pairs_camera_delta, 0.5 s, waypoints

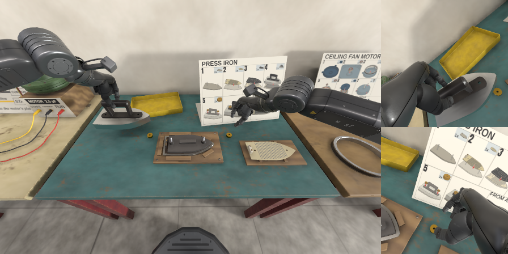R 182 -31 530, -29 66 69, -5 -73 68, 23, tips 15 20 124, 15 73 125, 6 44 74, -10 40 66, -21 39 60. L -284 -93 483, -2 69 72, 3 72 -69, 11, tips 16 -28 124, 16 -65 125, 7 -45 63, -10 -43 56, -22 -42 51. Base. Head 0 37. Camera 479, 0 -68 -73

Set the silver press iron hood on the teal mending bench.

R: position x=+0 y=+0 z=+0 grip=-1 thumb thumb_x=+0 thumb_y=+0 thumb_z=+0 index index_x=+0 index_y=+0 index_z=+0 middle middle_x=+0 middle_y=+0 middle_z=+0 ring ring_x=+0 ring_y=+0 ring_z=-1 little little_x=+0 little_y=+0 little_z=+0 | L: position x=-70 y=+22 z=+51 rotation rx=-0.2 ry=-0.6 rz=+0.6 grip=-11 thumb thumb_x=+2 thumb_y=-13 thumb_z=-3 index index_x=+2 index_y=+13 index_z=-4 middle middle_x=+0 middle_y=+0 middle_z=+0 ring ring_x=+0 ring_y=+0 ring_z=+0 little little_x=+1 little_y=+1 little_z=+1
